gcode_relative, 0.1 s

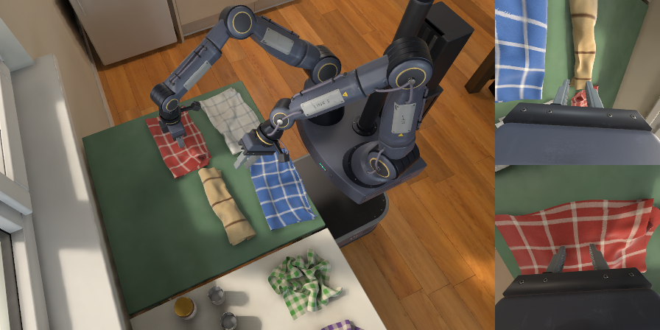R 602 -243 816, 2 0 -100, 0 100 0, 46. L 463 10 923, 57 -2 -82, 82 -4 57, 31. Base. Camera 651 490 1867, -19 -44 -88, -90 44 -3

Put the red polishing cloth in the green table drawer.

T1 G91 G1 X-0.1 Y-0.2 Z-1.7
